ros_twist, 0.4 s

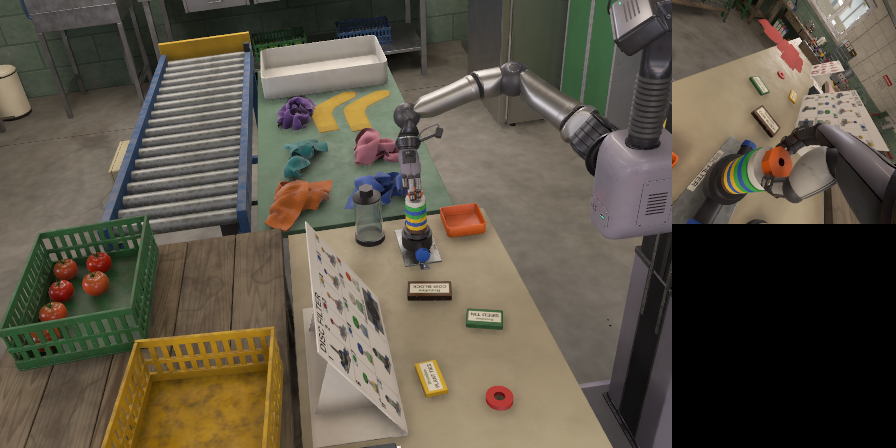R 493 -277 177, -1 -1 -100, 17 98 -1, 32, tips 13 18 104, 20 63 105, 5 63 105, -9 36 47. Base. Camera 750 1170 1093, -2 -83 -56, -99 10 -10

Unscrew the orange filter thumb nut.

twist: {linear: {x: 0.000, y: 0.002, z: 0.001}, angular: {x: 0.00, y: 0.00, z: 2.01}}
gripper: {position: 0.017}
thumb: {thumb_x: 0.000, thumb_y: -0.006, thumb_z: 0.002}
index: {index_x: -0.001, index_y: 0.004, index_z: 0.000}
middle: {middle_x: 0.000, middle_y: 0.002, middle_z: 0.002}
ring: {ring_x: 0.000, ring_y: 0.000, ring_z: 0.000}
cmd_vel: {linear: {x: 0.000, y: 0.000}, angular: {z: 0.000}}
